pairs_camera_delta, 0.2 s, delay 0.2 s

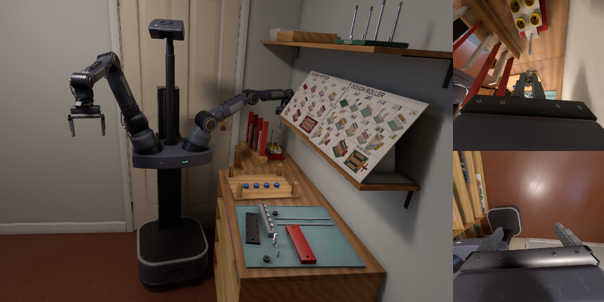R -606 -78 1233, -7 93 37, -95 5 -29, 110. L 375 -176 1918, -22 97 -11, 96 19 -22, 14. Base. Camera 772, 7 -93 -37

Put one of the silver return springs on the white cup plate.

R: position x=+0 y=+0 z=+0 | L: position x=+0 y=+1 z=+0 rotation rx=+5.0 ry=+1.0 rz=-2.0 grip=-5 | base forward=+0 left=+0 turn_left=+0.0
